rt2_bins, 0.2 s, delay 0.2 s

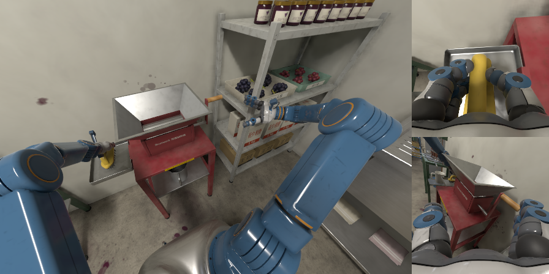R 432 -449 985, 62 78 -7, 76 -58 31, 115, tips 0 -72 116, 15 70 117, -15 70 117. L 727 237 783, 72 0 -69, 0 -100 -1, 14, tips 0 18 114, 16 -18 117, -16 -18 118. Camera 52 -37 1360, 62 -32 -72, -46 -89 0

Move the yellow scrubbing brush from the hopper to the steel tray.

0 128 128 128 128 128 128 0 128 128 128 128 128 128 128 128 128 128 128 127 128 128 128 254 128 139 134 131 114 137 125 114 136
